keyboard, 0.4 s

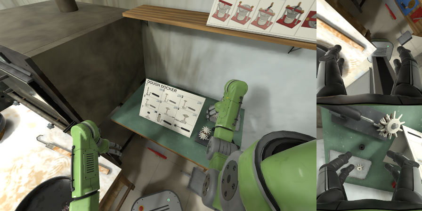R 371 648 442, 1 100 1, -99 0 14, 81, tips 18 -48 147, 18 49 147, -18 49 147, -18 -48 146. L -283 680 225, 0 100 0, 97 0 24, 126, tips 18 74 147, 18 -74 147, -18 -74 147, -18 74 147. Base. Camera 809, 0 77 64, 100 0 0

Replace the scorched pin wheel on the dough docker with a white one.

R> a38 r9 s37 e27
